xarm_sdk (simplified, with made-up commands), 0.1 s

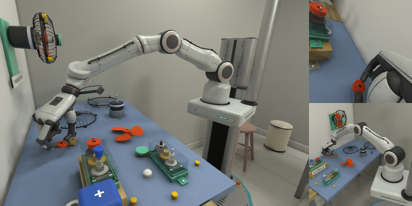R 836 -234 838, 5 0 -100, 91 40 5, 17, tips 24 40 154, 24 91 156, 10 64 89, -14 61 79, -31 60 72. Base. Camera 975 368 1176, -70 -66 -29, -69 72 4
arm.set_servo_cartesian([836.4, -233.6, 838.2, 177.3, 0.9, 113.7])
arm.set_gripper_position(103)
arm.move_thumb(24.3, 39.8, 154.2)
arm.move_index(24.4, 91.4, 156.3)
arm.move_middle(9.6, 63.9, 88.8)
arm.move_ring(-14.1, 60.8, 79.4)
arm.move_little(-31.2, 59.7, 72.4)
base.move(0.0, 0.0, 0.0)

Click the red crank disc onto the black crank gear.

arm.set_servo_cartesian([807.9, -220.6, 855.2, 177.8, 0.3, 123.0])
arm.set_gripper_position(7)
arm.move_thumb(24.9, 45.7, 152.5)
arm.move_index(25.5, 85.2, 154.2)
arm.move_middle(9.6, 63.9, 88.7)
arm.move_ring(-14.3, 60.8, 79.5)
arm.move_little(-30.4, 59.3, 73.0)
